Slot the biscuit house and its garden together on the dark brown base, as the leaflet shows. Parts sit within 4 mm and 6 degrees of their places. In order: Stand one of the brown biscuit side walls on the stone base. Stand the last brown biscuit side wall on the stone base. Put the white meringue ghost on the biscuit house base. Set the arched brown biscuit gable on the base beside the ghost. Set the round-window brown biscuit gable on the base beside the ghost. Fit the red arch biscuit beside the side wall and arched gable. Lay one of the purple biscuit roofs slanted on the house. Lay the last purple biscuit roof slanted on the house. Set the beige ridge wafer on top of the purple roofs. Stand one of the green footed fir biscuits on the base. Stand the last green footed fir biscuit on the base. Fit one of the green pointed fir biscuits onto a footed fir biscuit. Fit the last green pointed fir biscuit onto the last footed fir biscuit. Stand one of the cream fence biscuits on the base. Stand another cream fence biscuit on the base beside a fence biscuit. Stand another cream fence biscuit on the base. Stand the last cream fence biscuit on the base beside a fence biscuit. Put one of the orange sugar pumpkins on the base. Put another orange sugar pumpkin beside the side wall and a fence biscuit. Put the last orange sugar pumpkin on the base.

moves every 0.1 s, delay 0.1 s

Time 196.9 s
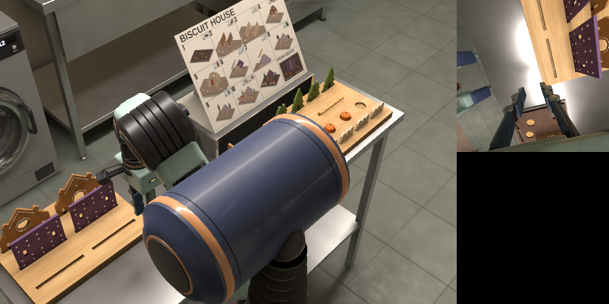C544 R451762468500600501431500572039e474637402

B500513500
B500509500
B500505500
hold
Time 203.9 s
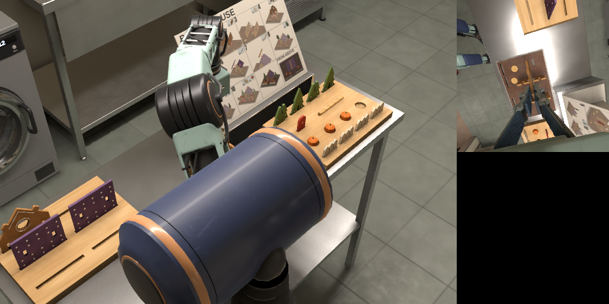C544 R491734513500600501431499572007e486644426

R545516506
R535521505
R521521503
R509516501
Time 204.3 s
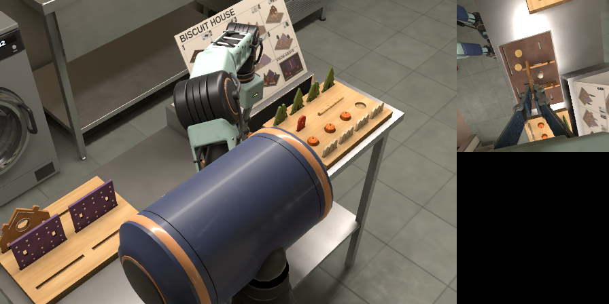C544 R509742515500600500431500572007e492646431

R502509500
R500505500
R500502500
hold
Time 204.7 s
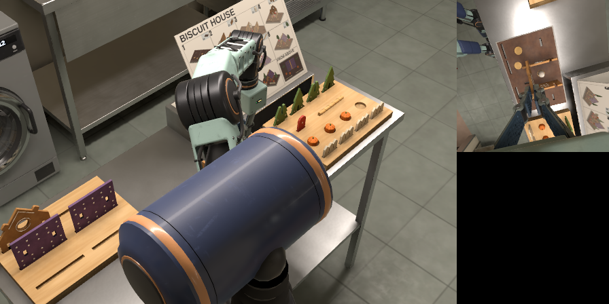C544 R510746516500600500431500572007e493648433

R500500500
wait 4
R501500500501500500500
R501501499
R501502499
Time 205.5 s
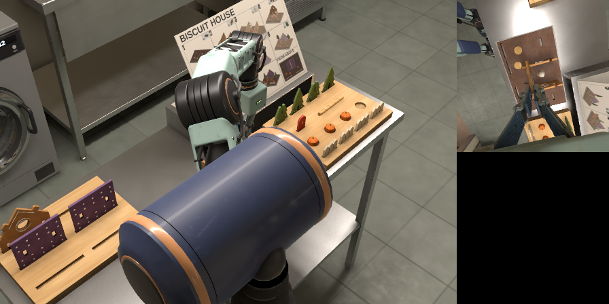C544 R511746516500600501431499572007e493648433

R500504500
R500505500
R500505500
R500505500
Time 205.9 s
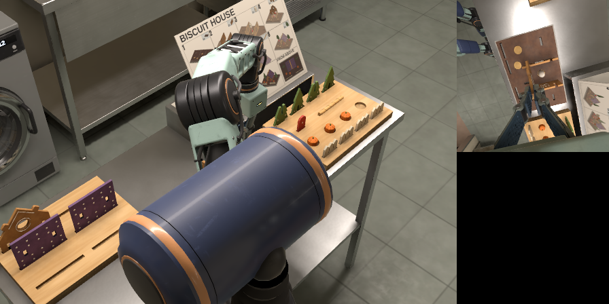C544 R511748515500600501431499572007e493648433

R500505500
R500505500
R500505500
R500505500
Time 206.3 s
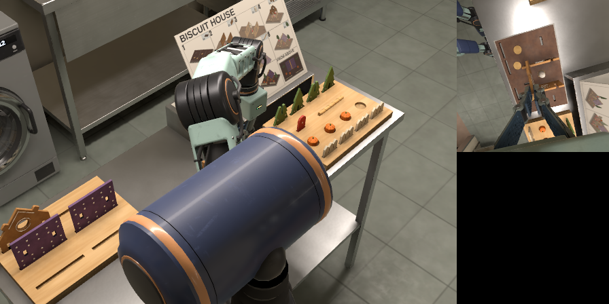C544 R511750515500600501431499572007e493648434

R500505500
R500505500
R500505500e496503502
R500505500
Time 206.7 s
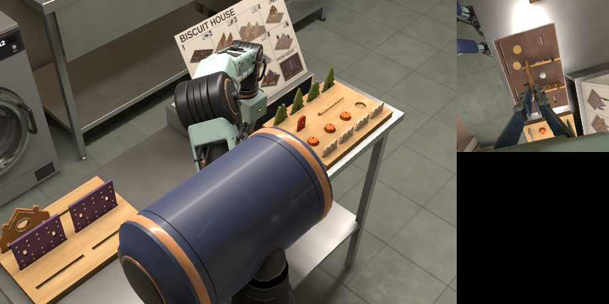C544 R511752515500600501431499572007e492649434

R499506500
R500506500
R500505500
R500505500
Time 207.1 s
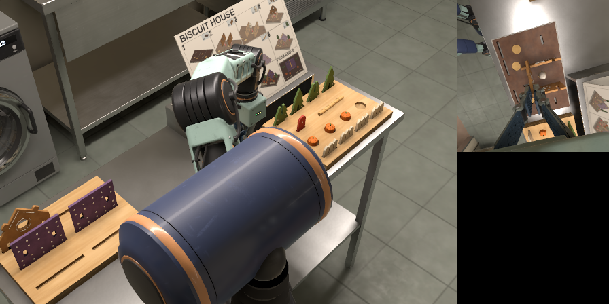C544 R511755515500600501431499572007e491650435

R500505500
R500505500
R500505500
R500505500
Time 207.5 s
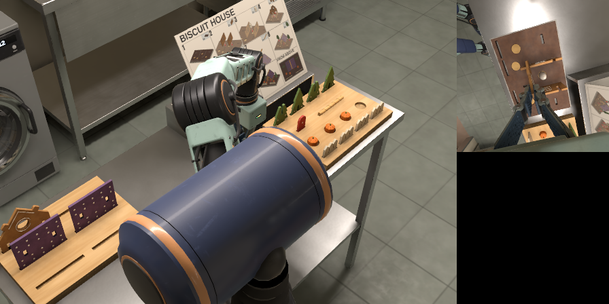C544 R511757515500600501431499572007e491651436

R500505500
R500505500
R500506500
R500506500
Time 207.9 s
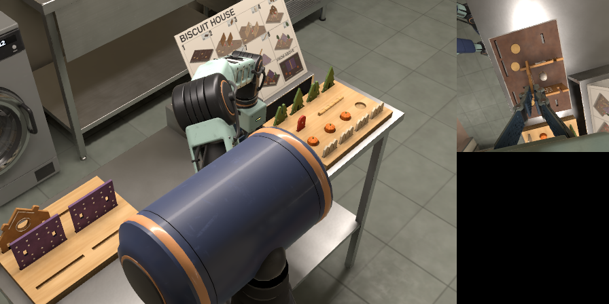C544 R511759515500600501431499572007e491652437

R500504500
R500502500
R500501500
hold
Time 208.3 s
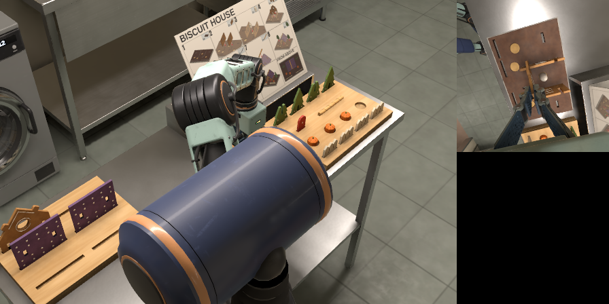C544 R511761515500600501431499572007e491653437

hold
R500500500500500500510
hold
hold
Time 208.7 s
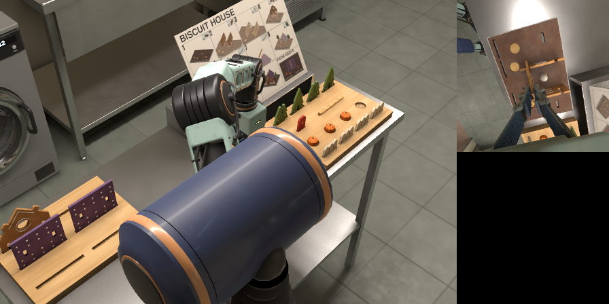C544 R511761515500600501431499572013e491653437

hold
hold
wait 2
R500496500
R500490500
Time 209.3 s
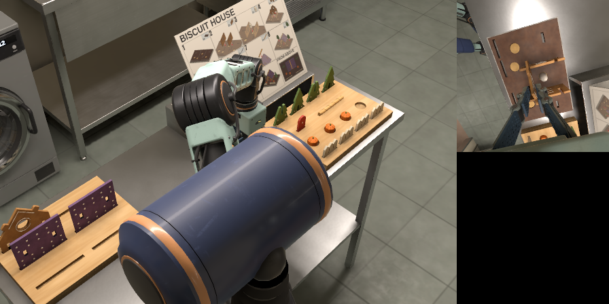C544 R511761515500600501431499572017e491653437

R499482500
R497476499500500500509
R487475496
R475478492
